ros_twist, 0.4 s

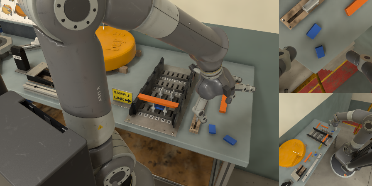R 462 -136 128, 33 -17 -93, 85 -38 37, 87, tips 0 -63 176, 30 125 157, 0 47 176, -30 125 157. Base. Camera -173 -279 672, 62 47 -63, 60 -80 0

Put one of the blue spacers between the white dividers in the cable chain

twist: {linear: {x: -0.042, y: -0.132, z: -0.104}, angular: {x: -0.29, y: -0.10, z: 0.52}}
gripper: {position: 0.053}
thumb: {thumb_x: 0.000, thumb_y: 0.029, thumb_z: -0.007}
index: {index_x: 0.000, index_y: 0.000, index_z: 0.000}
middle: {middle_x: 0.000, middle_y: -0.040, middle_z: -0.031}
ring: {ring_x: 0.000, ring_y: 0.000, ring_z: 0.000}
cmd_vel: {linear: {x: 0.000, y: 0.000}, angular: {z: 0.000}}
